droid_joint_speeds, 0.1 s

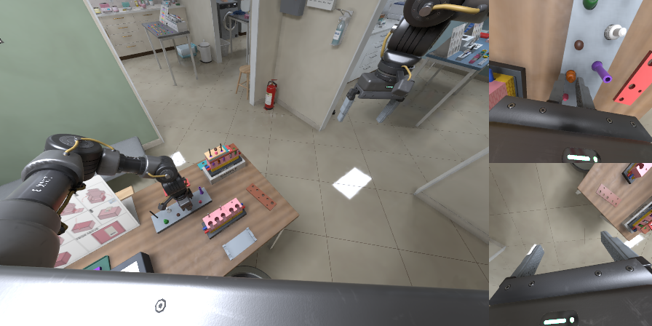R joints 126 34 -121 87 -84 30 136, 561 -337 1315, 0 0 -100, 0 100 0, 110. L joints 72 34 -123 91 -47 -15 92, 450 297 856, 0 0 -100, 79 61 0, 22. Torso joints 930. Base. Camera 126 3 1620, 62 3 -78, 4 -100 0

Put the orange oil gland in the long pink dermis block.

[0.00, 0.00, 0.00, -0.01, 0.00, 0.00, 0.00, 0.00, -0.01, 0.00, 0.00, -0.03, 0.01, 0.01, -0.02, 0.80, 0.000, 0.000, 0.000, 0.00]
